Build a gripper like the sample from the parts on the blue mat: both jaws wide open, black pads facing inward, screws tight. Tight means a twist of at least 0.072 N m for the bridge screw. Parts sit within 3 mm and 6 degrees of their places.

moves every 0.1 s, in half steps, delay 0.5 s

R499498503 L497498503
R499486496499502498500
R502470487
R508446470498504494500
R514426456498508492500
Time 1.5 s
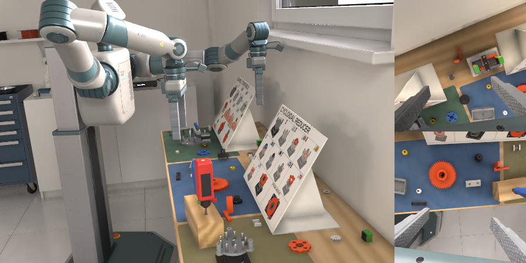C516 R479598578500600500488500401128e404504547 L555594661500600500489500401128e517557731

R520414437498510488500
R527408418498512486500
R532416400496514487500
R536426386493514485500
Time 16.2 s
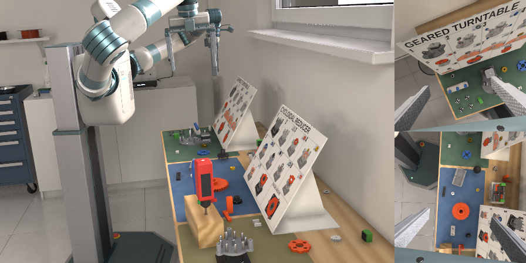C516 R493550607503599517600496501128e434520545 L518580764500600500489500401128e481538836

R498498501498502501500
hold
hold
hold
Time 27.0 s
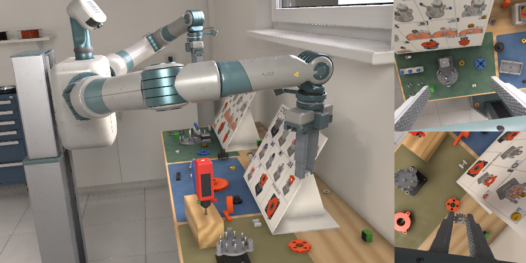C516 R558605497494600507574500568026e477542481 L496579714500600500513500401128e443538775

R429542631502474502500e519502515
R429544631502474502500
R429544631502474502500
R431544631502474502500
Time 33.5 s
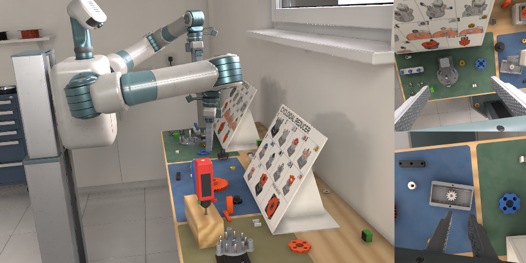C516 R505638655491600500520501598034e516549573 L496580714500600500513500401128e443538775

R591482518496586494500e491496543
R597480514496588496500e489496547
R609484505496582496500
R620492496498570496500
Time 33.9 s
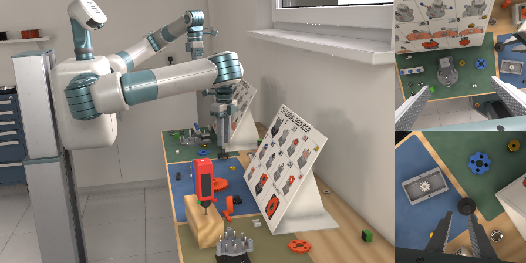C516 R520636662495600503567501574034e515548577 L496580714500600500513500401128e443538775

R617504486498552496500
R603516479500530498500
R575522479500512498500
R547528483
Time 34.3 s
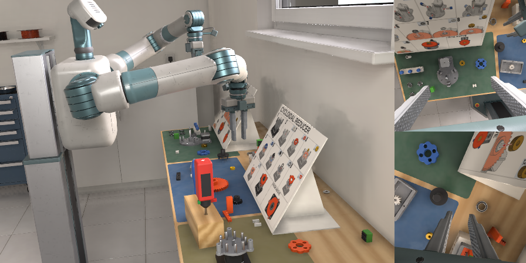C516 R536634665499600502596501529034e514547584 L496580714500600500513500401128e443538775

R521524491
hold
hold
hold
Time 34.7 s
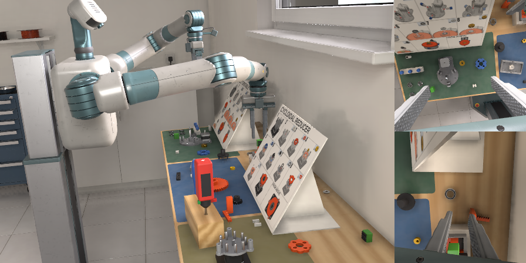C516 R557634664499600500600501493034e512552592 L496580714500600500513500401128e443538775

hold
R498512498500498500500
R498524498e495514516
R498536498500498500500e495522516
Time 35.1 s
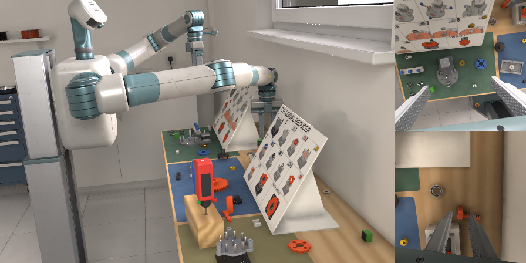C516 R563638662499600500600501492034e512557595 L496580714500600500513500401128e443538775

R498538498
R498538498
R498532496
R498520496
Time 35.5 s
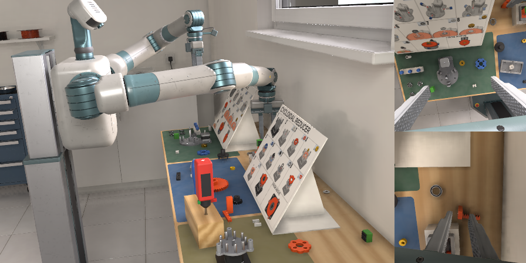C516 R563638662500600500600500492034e512557595 L496580714500600500513500401128e443538775

hold
hold
hold
hold
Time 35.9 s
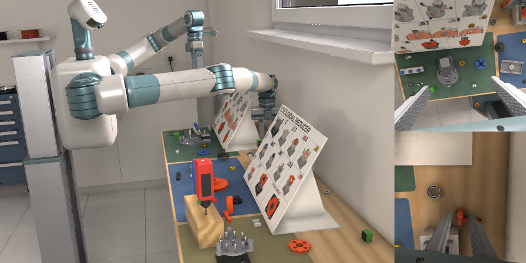C516 R563646662500600500600500493034e512560596 L496580714500600500513500401128e443538775

hold
R498496498500498500472
hold
hold
hold
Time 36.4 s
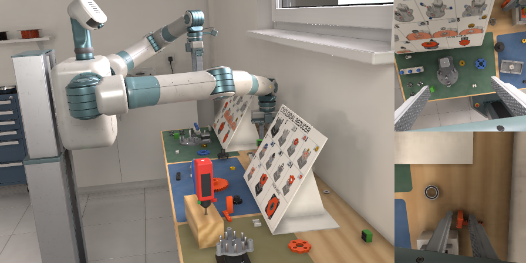C516 R563648662500600500600500493034e512562596 L496580714500600500513500401128e443538775

R496492498
R492478503500498500500
R483462509500492498500
R467452516500482500500
R441448518500470500500
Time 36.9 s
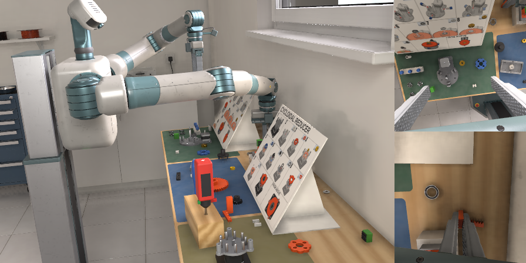C516 R563648662500600500600500494009e512562596 L496580714500600500513500401128e443538775

R413448512500460500500e506446468
R386452500500452500500
R371456485500448500500
R362462477500446502500e506450443
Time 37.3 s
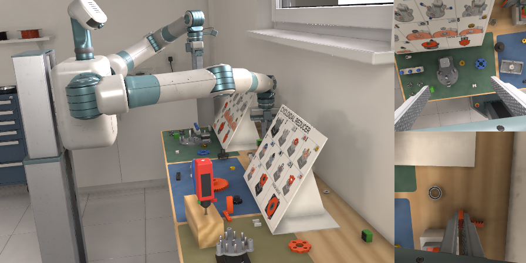C516 R562644664500600500600500497009e512560596 L496580714500600500513500401128e443538775

R360464473500446502500e503452452
R360466473500446504500
R358464475500446504500
R366466475498448504500e497470478
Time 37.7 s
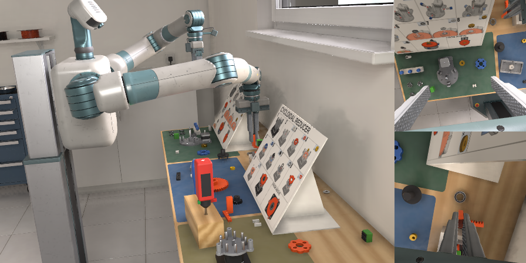C516 R546636666501600500598499522009e513551590 L496580714500600499513499401128e443538775

R378472474498452502500e495472486
R401484464498454502500e499482480
R424502449498450502500e504498468
R441524432498442502500e509516455
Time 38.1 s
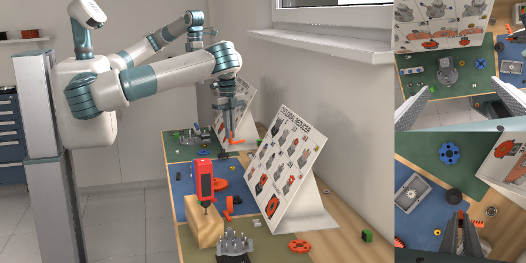C516 R522630662501600500585499552009e514541580 L496580714500600499513499401128e443538775

R448548419500434502500e512532443
R454560419500434502500
R459562429500440502500
R466554448498454502500
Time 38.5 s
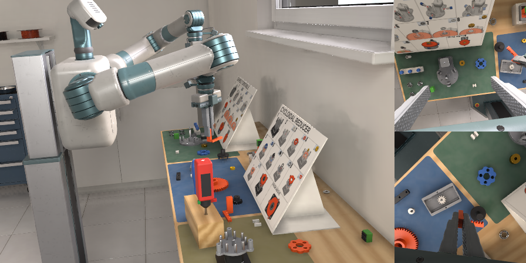C516 R502626657501600500566499575009e513535577 L496580714500600499513499401128e443538775

R478546467498470500500
R489532483500486500500
R493518492500494500500
hold
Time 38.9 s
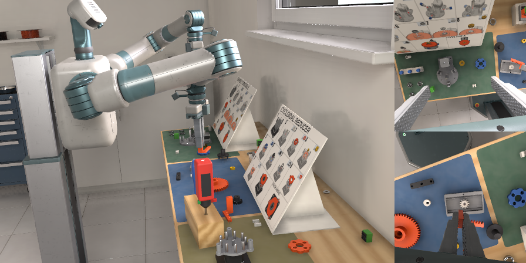C516 R493634644501600500532499595009e515539567 L496580714500600499513499401128e443538775

R498498498
hold
hold
R504502498
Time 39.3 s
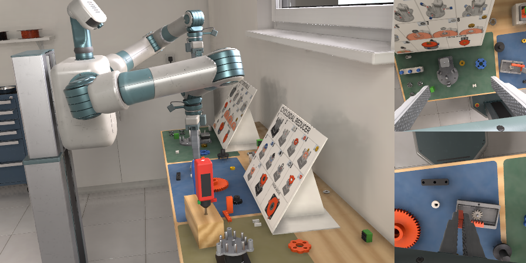C516 R490642638500600500515500599009e516545563 L496580714500600499513499401128e443538775

R506506496500498500500
R506510496
R502512498502498500500
R500512498
R498512498
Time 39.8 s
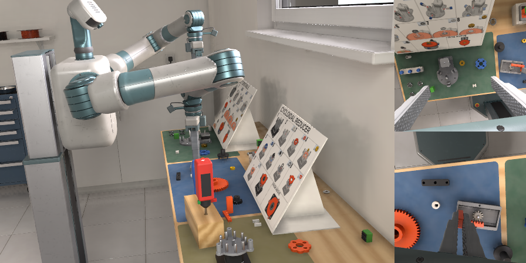C516 R490642638500600500514500599009e516546563 L496580714500600500513500401128e443538775

R498510496
R500508496
R500506496
R500506496
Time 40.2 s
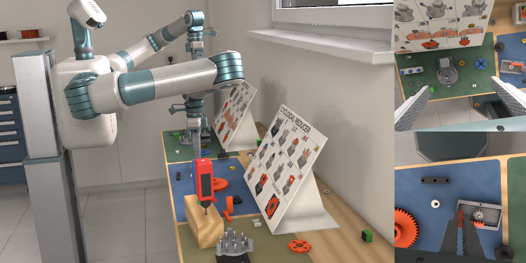C516 R491644638500600500513500599009e516547563 L496580714500600500513500401128e443538775

hold
hold
R498500498
hold
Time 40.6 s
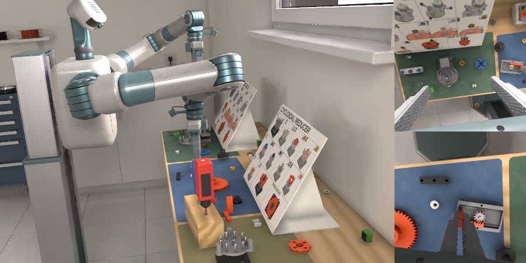C516 R491646638500600500513500599009e516549562 L496580714500600500513500401128e443538775

hold
R498500498500500500531
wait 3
R498488498
R498470498
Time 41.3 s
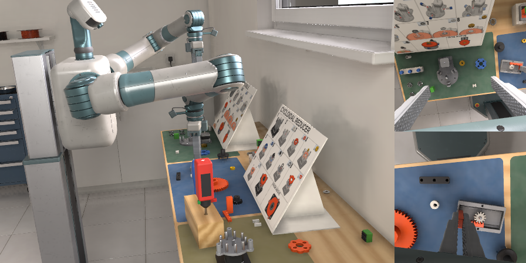C516 R491647638500600500513500599009e516549562 L496580714500600500513500401128e443538775

R500448498500502500500e494460496
R502432496500506500500
R507434485500512500500
R518448469500516500500
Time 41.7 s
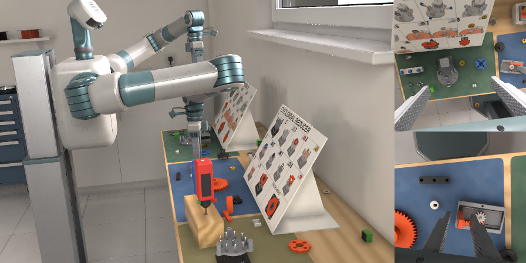C516 R491647638500600500513500599040e516549562 L496580714500600500513500401128e443538775

R535468448500522500500
R551486428500526500500
R564496410500528500500
R573502397500530500500e481504389
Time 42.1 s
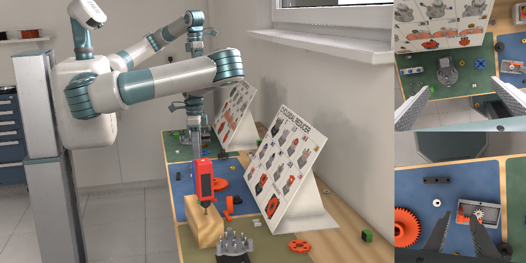C516 R491640638500600500514500599040e516543561 L496580714500600500513500401128e443538775

R573502397500530500500
R566502407500530500500
R553502424498524500500
R540502441498518500500
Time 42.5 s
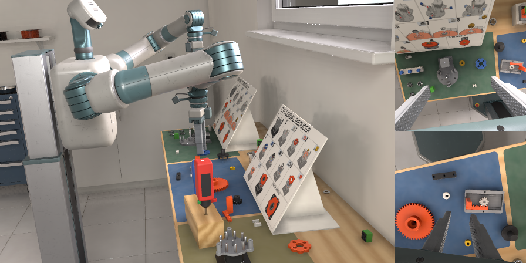C516 R497633630500600500526499597040e514539551 L496580714500600499513499401128e443538775

R527500460
R513500479500506498500
hold
hold
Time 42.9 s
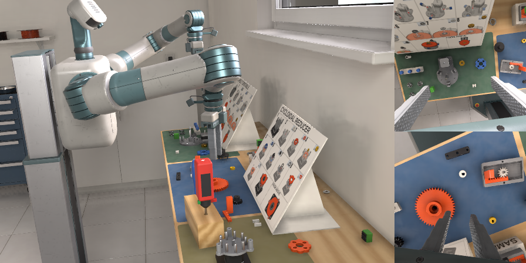C516 R510633613500600501543499590040e510540531 L496580714500600500513500401128e443538775

R498498500
hold
hold
hold
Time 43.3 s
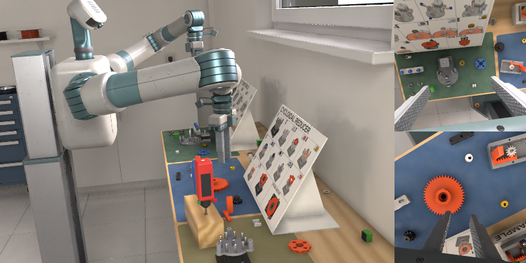C516 R515634604500600500551500586040e508541523 L496580714500600500513500401128e443538775

B496506495
B489517488
B481530479
B474540473
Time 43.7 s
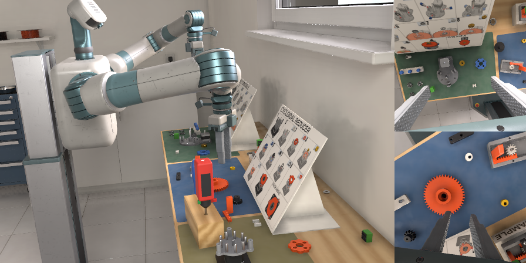C516 R515634604500600500551500586040e508541524 L496580714500600500513500401128e443538775

B470548467
B467552464
B467552464
B469549466
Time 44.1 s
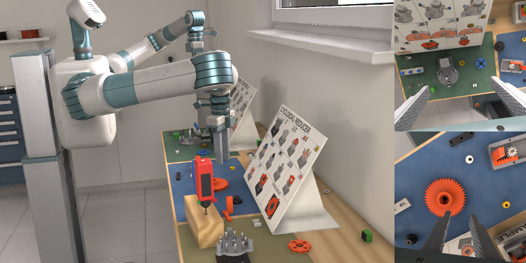C516 R514634604500600501553500585040e504541524 L496580714500600500511500401128e443538777

B473543469
B478535475
B485524483
B493511492
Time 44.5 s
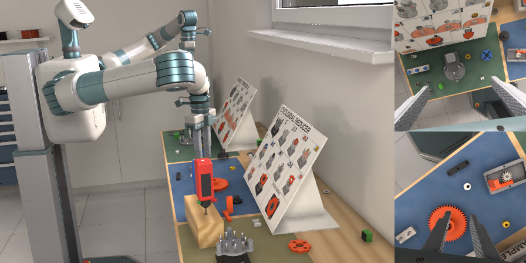C516 R497634611501600500560499580040e480541532 L489579722500600500502500400128e443538789

hold
hold
hold
hold
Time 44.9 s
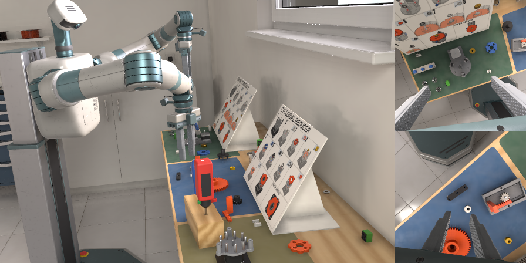C516 R481634620501600500568500574040e458541541 L484580731500600499492499400128e445538800

hold
hold
hold
hold
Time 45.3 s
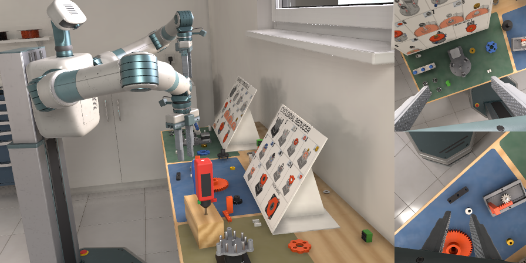C516 R480634619500600500568500573040e455541542 L485580730500600500491500400128e446538801

hold
hold
R507498479500504500500
R517496458500508500500
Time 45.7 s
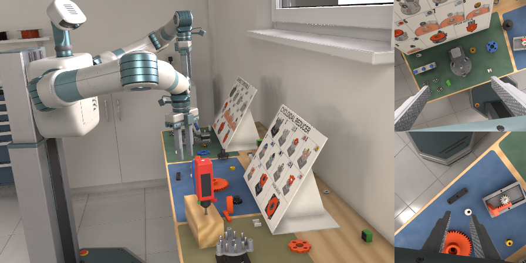C516 R480634620501600500568500573040e455541542 L484580731500600499492499400128e445538802

R531494427500514500500
R539492405500518500500
R550492386500524500500e451506439
R555492374500526500500e447506438
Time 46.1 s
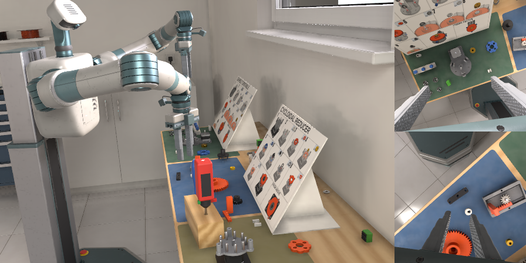C516 R480634620500600500568500573040e455541542 L484580731500600500491500400128e445538802

R558492369499526498500e449506444
R559490366499526498500e452512449
R559490366499528498500e459508460
R559490364498528501500
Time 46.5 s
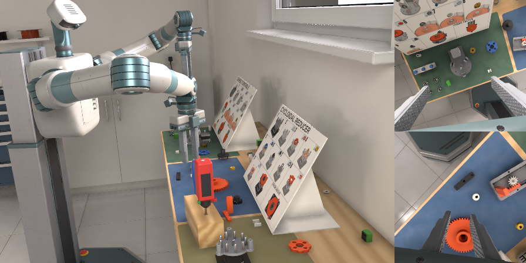C516 R486633607500600500574500567040e450542535 L484580731500600499491499400128e445538802

R559490366498528501500
R558490369498526499500
R554492376499526498500e491508490
R547496389499522498500
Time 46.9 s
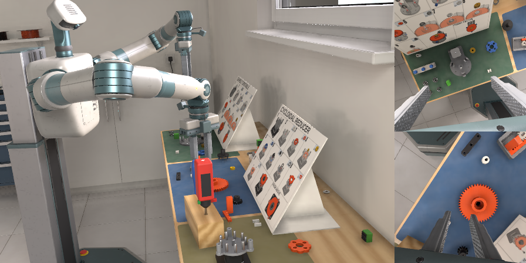C516 R497632584500600501584499554040e440543524 L484580731500600500491500400128e445538802

R538510414498520499500
R527526440498518499500
R515540466498514499500
R508544485
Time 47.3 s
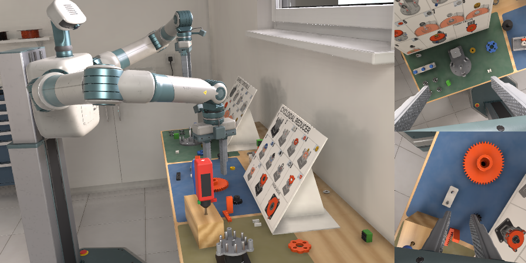C516 R507630560500600501592500539040e435545519 L484580731500600500491500400128e445538802

R501532496499504498500
hold
hold
hold
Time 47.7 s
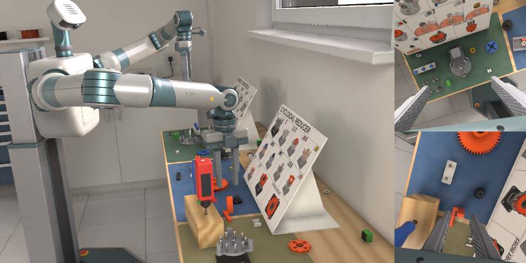C516 R514633545500600501596500527040e434547518 L484580730500600500491500400128e445538802

hold
hold
R499498502
hold
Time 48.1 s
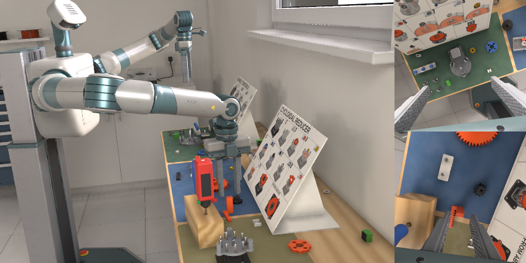C516 R514638544500600500597500524040e435551518 L484580730500600500491500400128e445538802

R497498503
hold
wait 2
R498510501498504501500
R498522501499506502500
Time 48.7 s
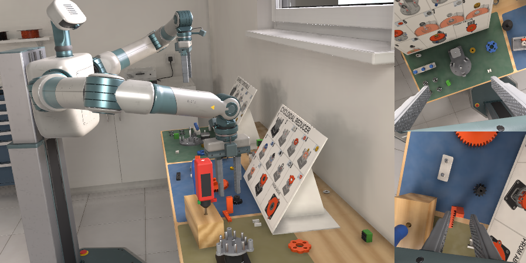C516 R514638544501600500597499524040e435551518 L484580731500600500491500400128e445538802

R496534501
R498538501
R498536501500502500500e510516507
R498532501e510514507
R498518501e508508506
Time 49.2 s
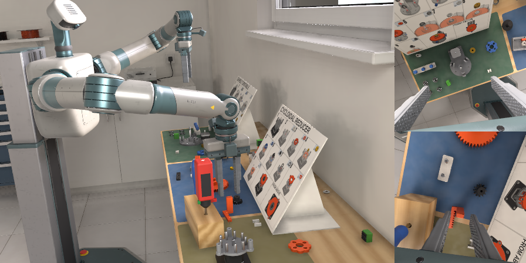C516 R514639544501600500597499524040e435551518 L484580731500600500491500400128e445538802

Re506506505
hold
hold
hold
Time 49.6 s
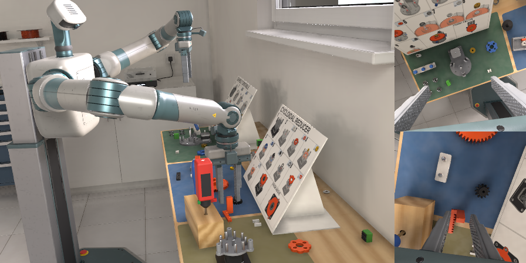C516 R514646544499600500598501522040e436554519 L484580730500600500491500400128e445538802

R498498501499500498471
hold
hold
hold
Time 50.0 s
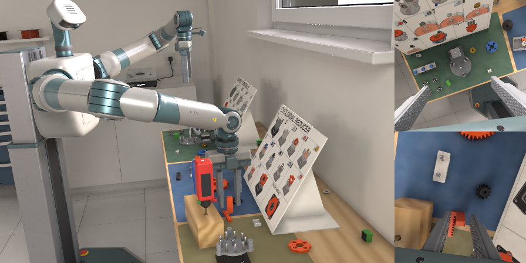C516 R514648544499600500598501521040e437555519 L484580731500600500492500400128e445538802

R498494501
R497478503500500500493
R495458510500502500500
R492440529500504500500
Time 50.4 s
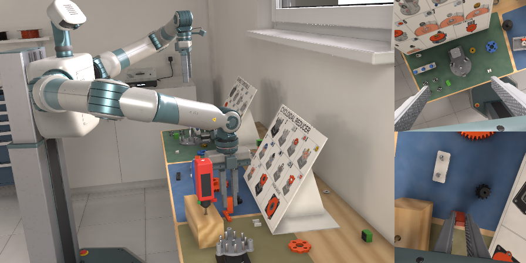C516 R514648544500600500598500521017e437555519 L484580731500600500491500400128e445538802

R489436555500506500500
R488446589501508502500e521468523
R489462615501510502500e535472536
R491476634501510502500e547474549
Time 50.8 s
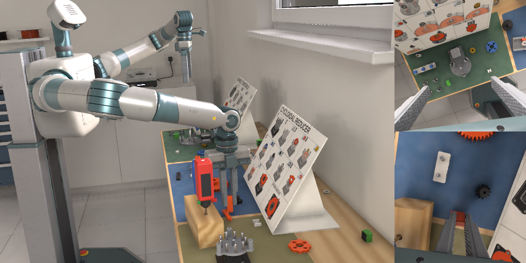C516 R514647544500600499598500521017e436554519 L484580731500600500491500400128e445538802

R491484642500510500500e551480554
R491486644502510499500e555482561
R491486644502510499500e557484567
R491486644502510499500e559486575
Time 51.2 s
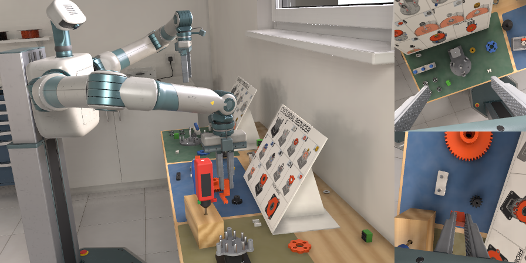C516 R513636555500600499599500517017e437549520 L484579730500600500491500400128e445538802

R490486646500510500500e562488584
R490486646500510500500e558488587
R490486645502510499500e558490594
R491486644502510499500e552490595
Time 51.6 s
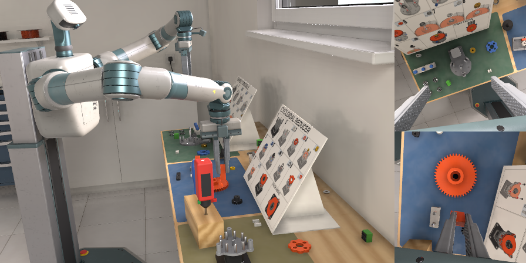C516 R511634580500600499599500511017e445545529 L484580731500600500491500400128e445538802

R491486644502510499500e550490602
R489486643502510499500e548494609
R483486642502510499500e542494609
R464486635502510499500e533492601
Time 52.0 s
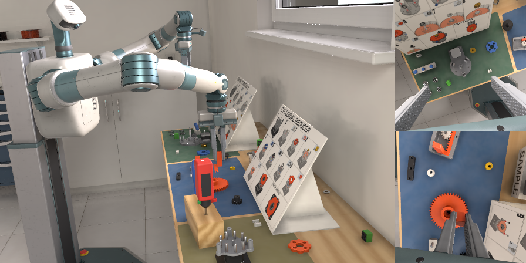C516 R510631606500600499600500504017e455541543 L484580731500600500491500400128e445538802

R445490626502510499500e524488591
R432502603500508500500
R430518581500508500500
R443542554502508499500
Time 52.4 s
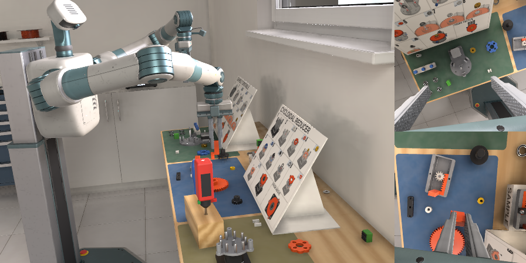C516 R509629632500600499600500498017e465539560 L484580731500600500491500400128e445538802

R460564534502508499500
R477568515
R489558505
R494534500
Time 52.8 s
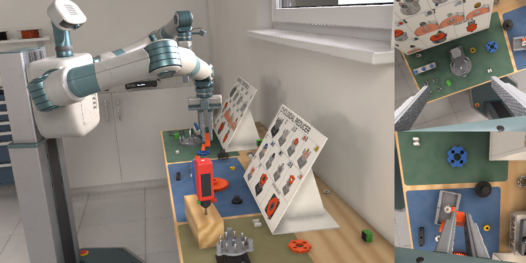C516 R502628652500600499600500493017e469537577 L484580731500600500491500400128e445538802

R496514499
hold
hold
hold
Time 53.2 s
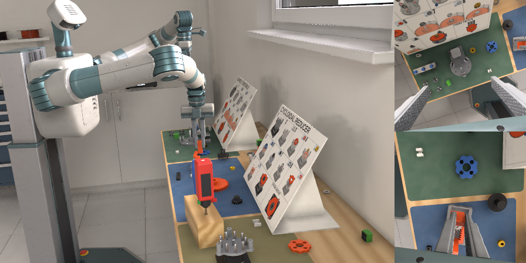C516 R494639660500600500599500488017e472541583 L484580731500600500491500400128e445538802

hold
hold
R499498496
hold
hold
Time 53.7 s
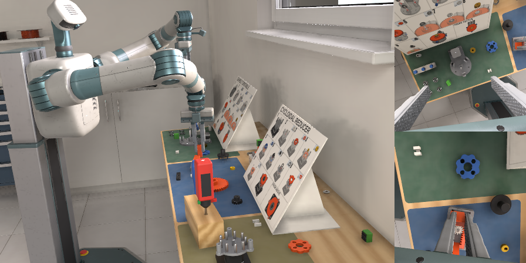C516 R493642660500600500599500488017e472544583 L484580731500600500491500400128e445538802

R497498497
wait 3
R499502498500502500500
R501508498501504502500e502504506
R501512498e502504508
R499510498e502506508
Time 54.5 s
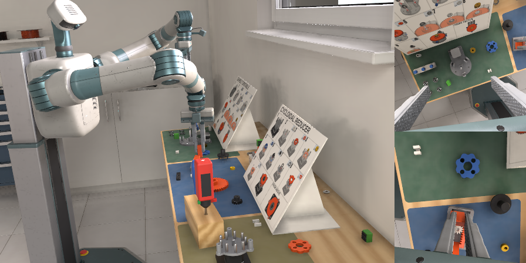C516 R493642660500600500599500488017e472544583 L484580731500600500491500400128e445538802

R498510499e503512503
R498510499
R498508501
R498506501
R498504501
